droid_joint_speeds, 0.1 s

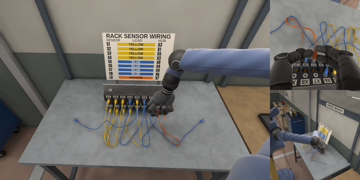R joints 101 56 -115 118 -66 4 58, 637 -292 159, -4 16 -99, -5 99 16, 5, tips 0 -16 158, 15 10 160, -15 14 159. Torso joints 834. Base. Camera 124 -157 853, 72 -1 -70, -1 -100 0

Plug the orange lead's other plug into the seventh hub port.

[-0.34, -0.12, 0.16, -0.47, 0.28, 0.16, -0.32, 1.00, 0.000, 0.000, 0.000, 0.000, 0.000, 0.000, 0.000, 0.000, 0.000, 0.065, 0.000, 0.000, 0.00]
